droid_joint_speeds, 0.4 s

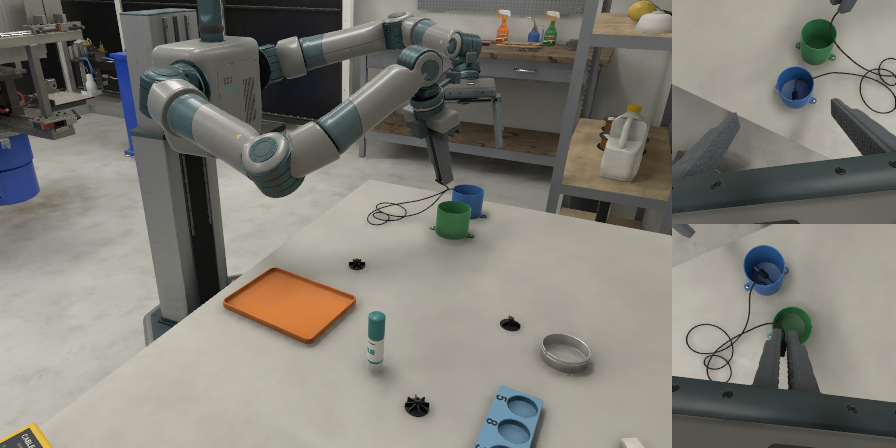R joints 77 26 -49 83 -107 102 -5, 742 -140 139, 21 28 -94, 79 -61 -1, 10. L joints 106 30 -103 80 -67 55 -17, 763 72 153, 26 -48 -84, -89 -46 -1, 128. Torso joints 567. Base. Camera 950 -1227 544, -36 83 -44, 92 40 0

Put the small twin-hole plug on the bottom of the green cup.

[0.10, -0.20, -0.16, -0.40, -0.08, 0.04, -0.22, 1.00, -0.03, 0.25, 0.07, 0.17, 0.08, -0.19, -0.13, 0.00, 0.000, 0.000, 0.000, 0.000]
